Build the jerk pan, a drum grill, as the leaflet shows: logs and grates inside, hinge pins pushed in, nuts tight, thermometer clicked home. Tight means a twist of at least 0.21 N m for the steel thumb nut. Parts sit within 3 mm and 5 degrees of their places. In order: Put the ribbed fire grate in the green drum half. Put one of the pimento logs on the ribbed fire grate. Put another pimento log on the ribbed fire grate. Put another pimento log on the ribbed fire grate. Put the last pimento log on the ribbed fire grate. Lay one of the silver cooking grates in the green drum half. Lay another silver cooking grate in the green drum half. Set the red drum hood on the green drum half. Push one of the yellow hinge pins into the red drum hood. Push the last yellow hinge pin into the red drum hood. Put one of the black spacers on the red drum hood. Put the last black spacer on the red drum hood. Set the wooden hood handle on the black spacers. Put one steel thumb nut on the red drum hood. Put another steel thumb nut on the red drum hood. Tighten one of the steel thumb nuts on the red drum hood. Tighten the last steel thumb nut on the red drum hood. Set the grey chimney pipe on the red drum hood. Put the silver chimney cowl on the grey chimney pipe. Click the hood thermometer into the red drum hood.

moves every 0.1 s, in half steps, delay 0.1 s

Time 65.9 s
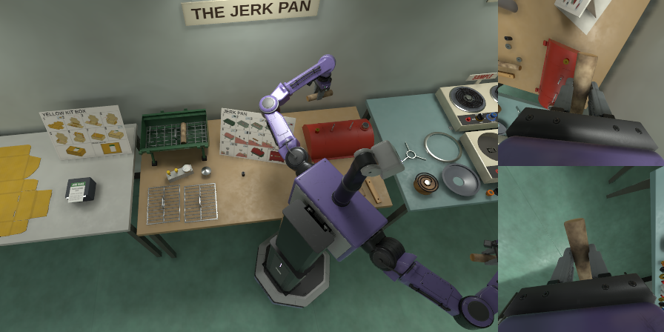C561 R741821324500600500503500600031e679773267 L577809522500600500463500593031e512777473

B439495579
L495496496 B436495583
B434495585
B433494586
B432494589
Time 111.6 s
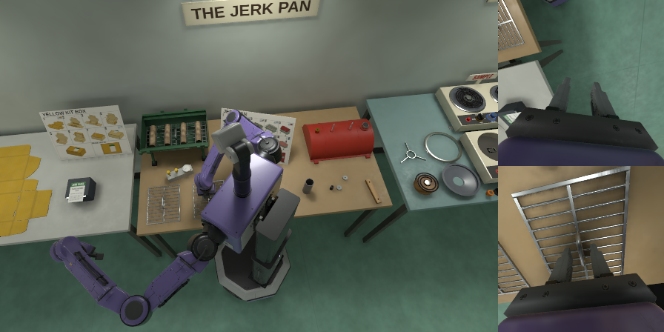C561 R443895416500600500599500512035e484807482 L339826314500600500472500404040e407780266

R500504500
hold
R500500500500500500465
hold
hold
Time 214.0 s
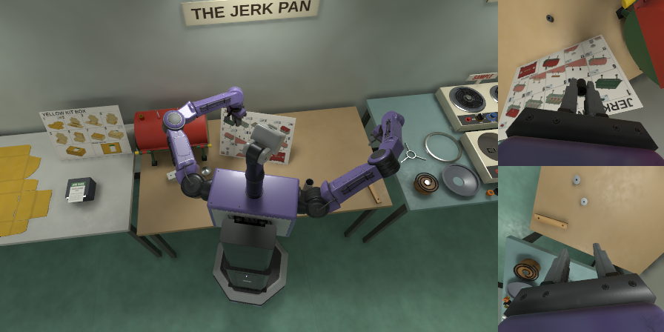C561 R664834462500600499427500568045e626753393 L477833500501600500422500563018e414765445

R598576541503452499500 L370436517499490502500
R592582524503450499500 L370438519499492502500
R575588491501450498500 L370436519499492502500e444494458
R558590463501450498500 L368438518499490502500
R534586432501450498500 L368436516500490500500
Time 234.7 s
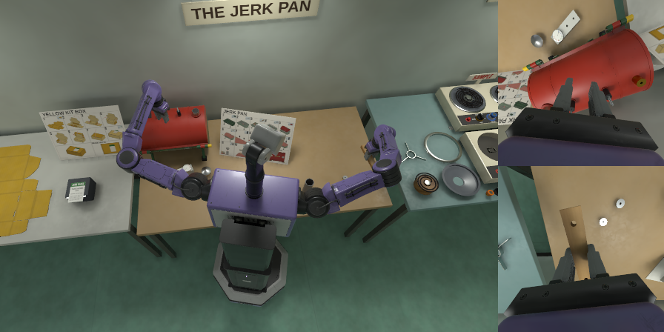C561 R657848460500600500404500473027e630757388 L391812487499600501411499545032e376776406

R417384555
R414384547e464446516
R411384540
R409386532
R404386528
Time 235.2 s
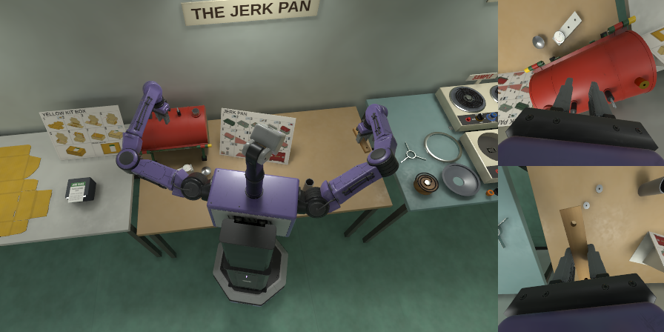C561 R640824471500600500404500473027e622746391 L391813486500600500411500545032e376776406

R401388521
R398388517
R398390513e452450500
R397392510e452454500
R400394507
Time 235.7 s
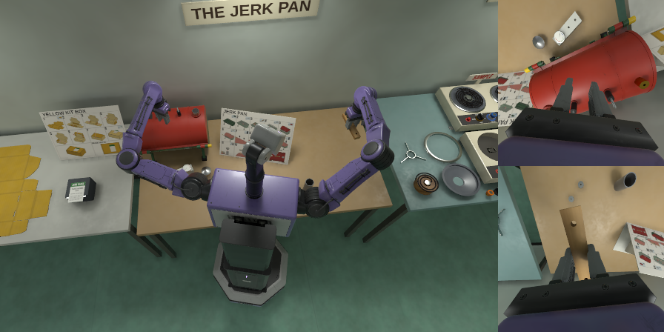C561 R620802475500600500404501473027e613735392 L391813486500600500411500545032e376776406

R405400507
R421418505
R441438502
R465464501
hold
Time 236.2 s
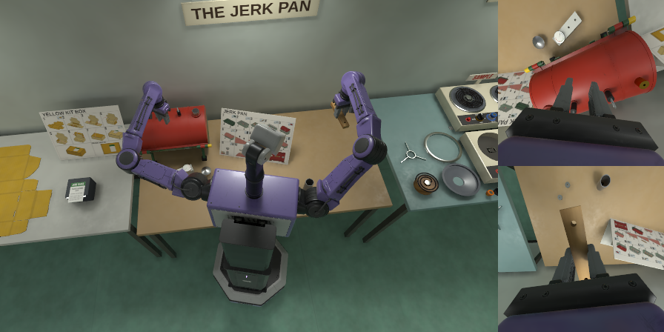C561 R604785476500600500404500473027e604728392 L391813486500600500411500545032e376776406

hold
hold
hold
hold
hold
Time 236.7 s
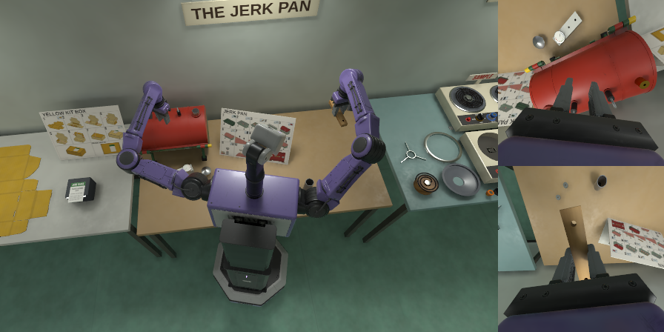C561 R603784476500600500404500473027e604728392 L391813486500600500411500545032e376776406

B499500501
B494500509
B484500523
R497496497 L498498495 B471499540
L494498489 B460498555
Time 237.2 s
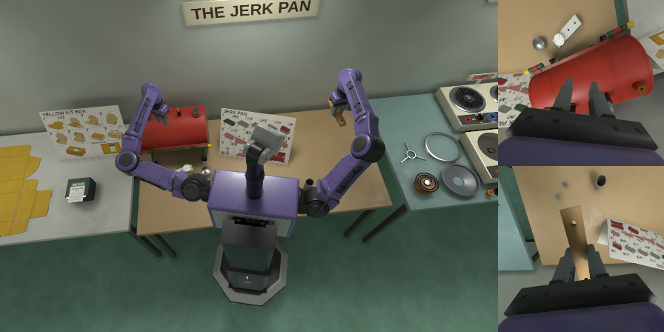C561 R598785477500600499405499470027e601728392 L387813480500600499409500542032e373776394

R490490487 B452497567
R493494491 L494496489 B447496573
B444496575
B445496573
L504498500 B449497567
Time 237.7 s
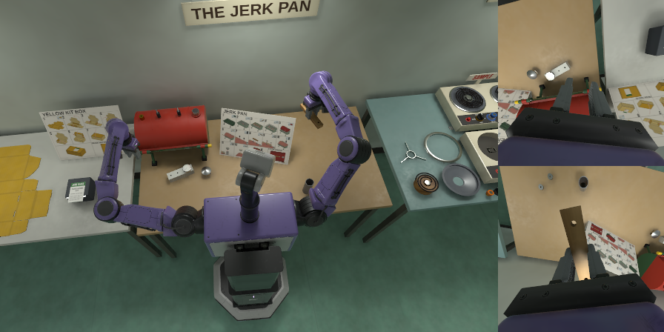C561 R564784470500600500415500448027e588728389 L358813421500600500402500519032e367776334

B457498559
L503500503 B466498545
B478499531
R503504510 L502502512 B491499514
R505504509 L504502512 B504500509
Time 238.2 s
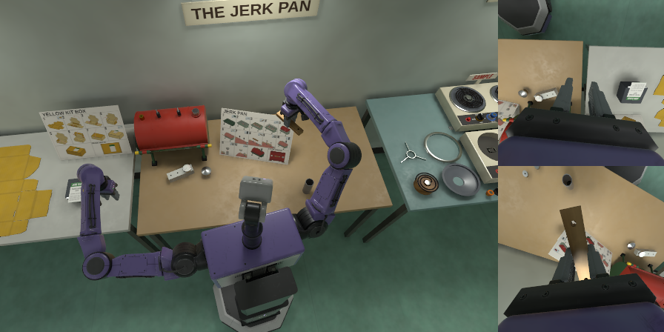C561 R544783460500600501425501434027e581728386 L349813378500600501400500502032e371776299

B517500519
L499502508 B530501537
R492502503 L493504501 B542502552
L489506500 B551503565
R488502504 B559504572
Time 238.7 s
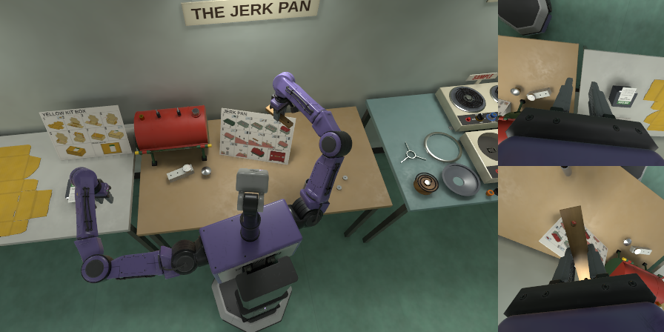C561 R525784476500600500432500427027e566728409 L339812374499600500400499492032e367776297

L496502500 B564504578
L500500500 B566505580
B565505579
B562504576
R498496495 B556504567
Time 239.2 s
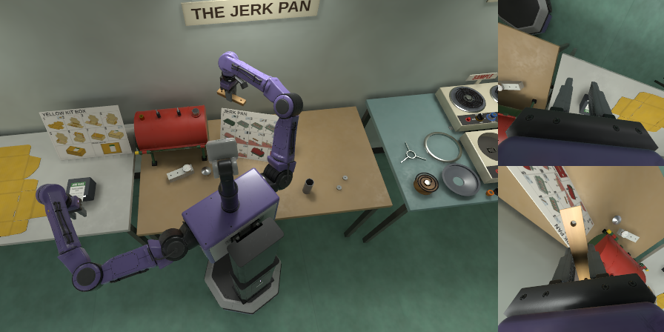C561 R465784504500600500454500411027e523728451 L314813356500600500406500466032e363776289

B548503559
B538502546
R508496497 L505496498 B527501530
B514501516
R512496498 L506496502
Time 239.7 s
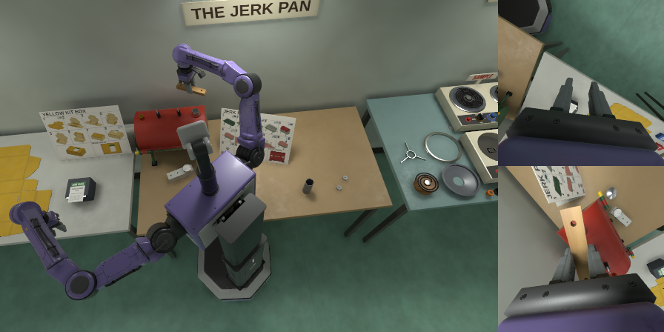C561 R424784513501600500469500405027e495728468 L301813341500600500413500450032e361776284

L506496500
hold
R502500501
hold
hold
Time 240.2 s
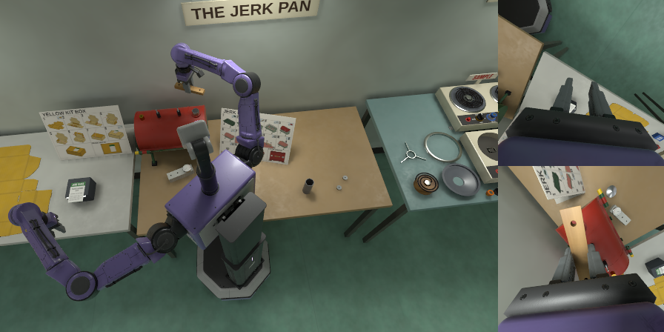C561 R426784513500600500470500405027e496728468 L301813341500600500413500450032e361776285

hold
hold
hold
hold
hold
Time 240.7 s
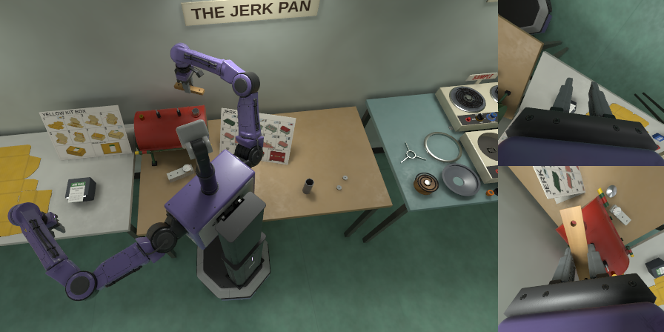C561 R425784513500600500470500405027e496728468 L301813341500600500413500450032e361776285

R486506498500496500500
R469514496500490500500
R441526491500482500500
R416538490500476500500
R398548487500470500500
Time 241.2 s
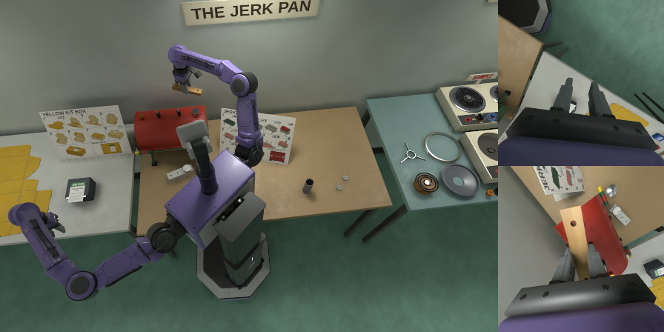C561 R420786512500600500475500403027e490730469 L301813341500600500413500450032e361776285

R387556487500468500500
R386562484499464502500
R389568486501464503500
R404574487501464503500
R422574490501468503500
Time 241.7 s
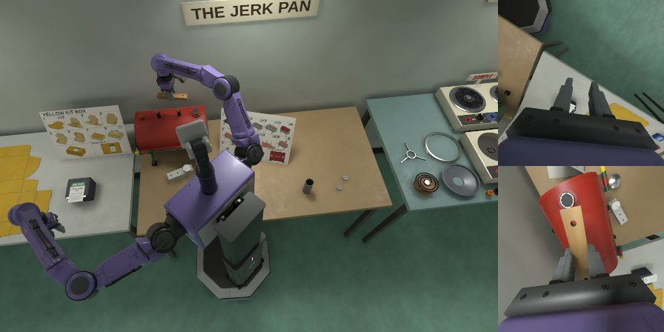C561 R398798510501600500498500400027e470739471 L301813341500600500413500450032e361776285

R449566492499476502500
R473554498500484500500
R490542498
R500532500502496501500
R502522501
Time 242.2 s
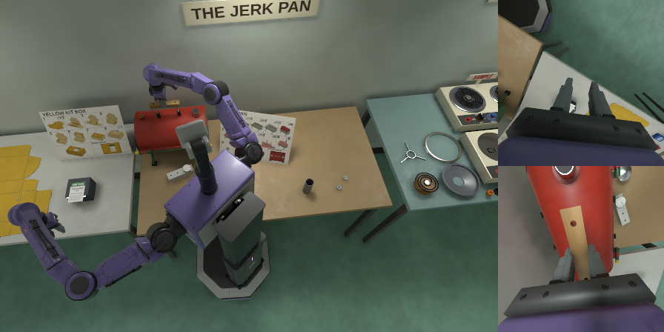C561 R389810509501600500512500401027e464745472 L301813341500600500413500450032e361776285

hold
hold
hold
hold
R502506501
R502512501503500499500
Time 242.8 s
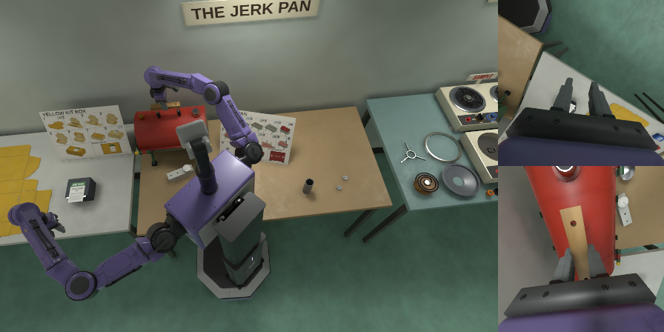C561 R390812509500600500512500401027e464745472 L301813341500600500413500450032e361776285

R502518501
R500518500
R500518500
R501516498
Re503508508
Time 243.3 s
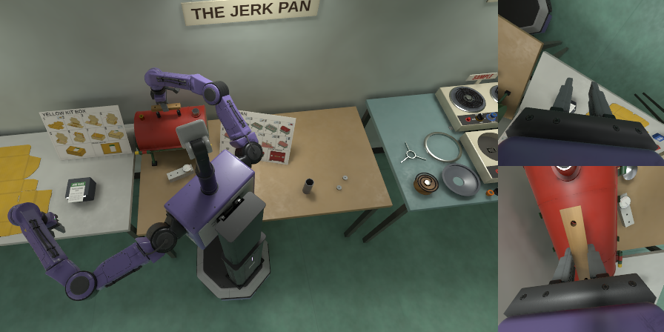C561 R390815509501600501512501401027e464746472 L301813341500600500413500450032e361776285

hold
R502500501
hold
hold
R500500500
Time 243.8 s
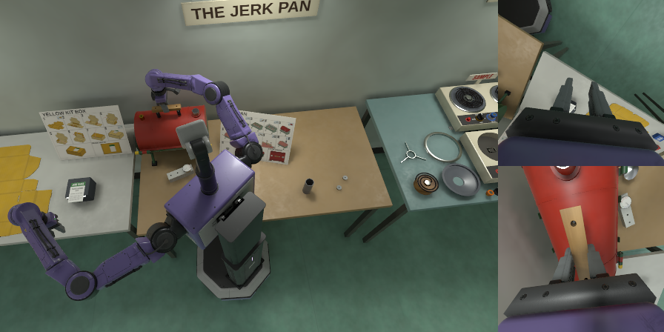C561 R390816509501600501512501401027e465746473 L301813341500600500413500450032e361776285

R500508500
R500522500
R500532500
R500536500
R500528500
hold
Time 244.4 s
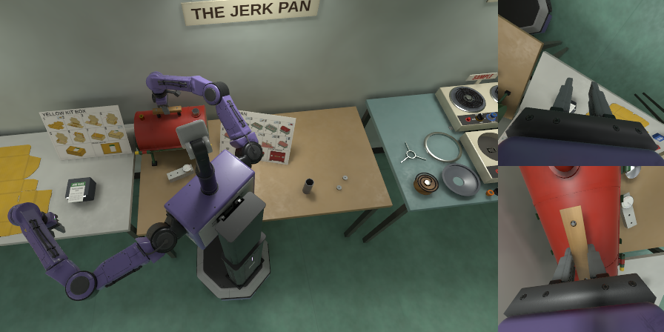C561 R390822509501600501512501401027e464748474 L301813341500600500413500450032e361776285

R500506500500500500515
hold
hold
R500500500
hold
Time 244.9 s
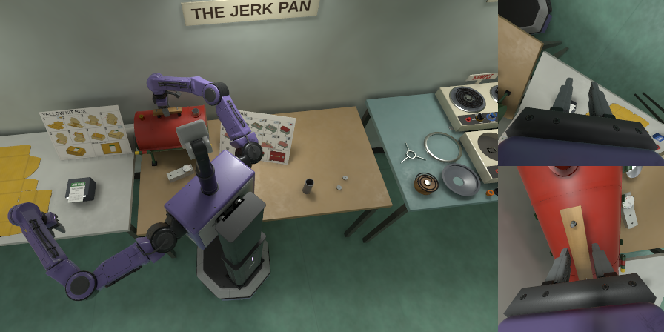C561 R390822509501600501512501401042e464748474 L301813341500600500413500450032e361776285

hold
R500484500
R500466500
R500440500
R500426500
R501426498
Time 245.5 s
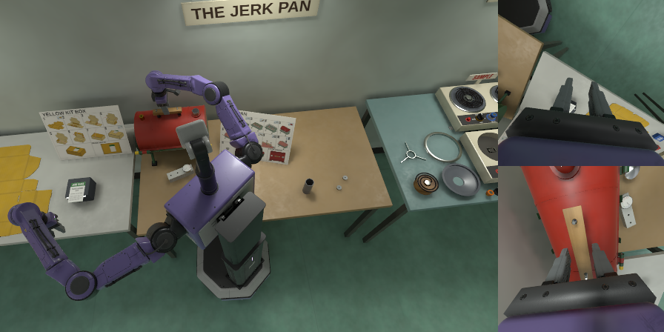C561 R390815509501600501512501401042e464746473 L301813341500600500413500450032e361776285

R501440498
R502464501
hold
R501494503
hold
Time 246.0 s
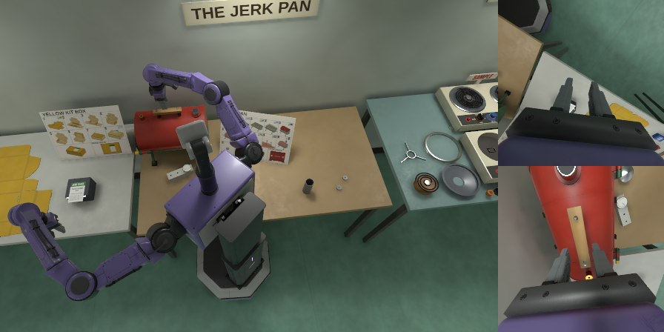C561 R390807509501600501512501401042e465744471 L301813341500600500413500450032e361776285

hold
hold
B499500498
B495500491
B488500481
B481500471
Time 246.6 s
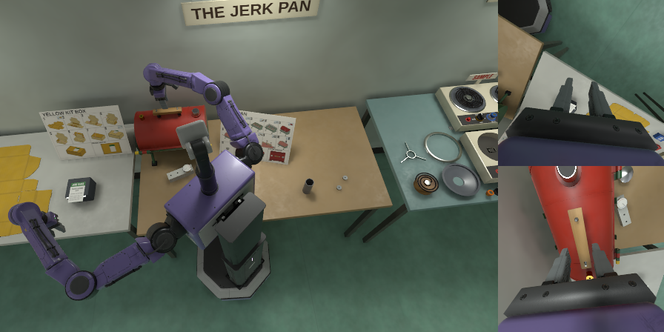C561 R393808510501600501510501401042e470744470 L301813344500600500412500452032e359776287

R508498501 B475501465
L506496500 B469501459
R505498498 B464501451
B459501444
B456502435
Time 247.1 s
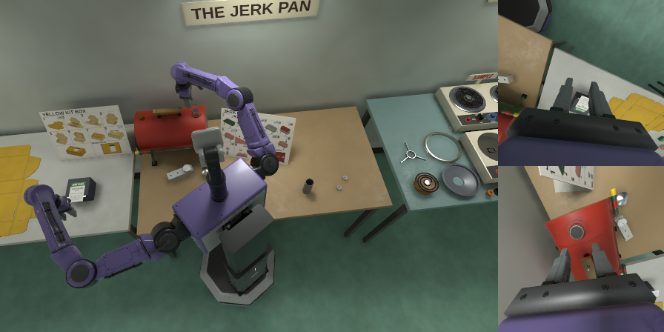C561 R430808511501600501493501400042e500744457 L311813363500600500405500468032e358776297

R504498500 L502498501 B452502428
B450502423
B448502420
L501500498 B447503416
R499498497 B447503414
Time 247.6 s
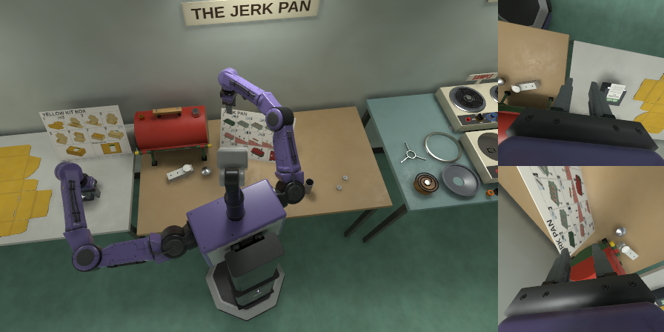C561 R488808497501600501466501406042e542744426 L333813388500600500400500494032e361775312

B448503414
B450503418
B452503421
B456503426
B460502433
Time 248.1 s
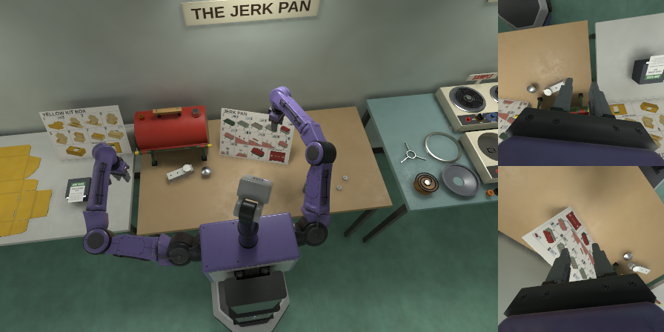C561 R543807467501600500441501419042e573744385 L363813407500600500403500523032e367775326

B464502441
R497502503 L497502501 B469501450
B475501458
R497500503 L497500501 B482501470
L497502501 B488500479
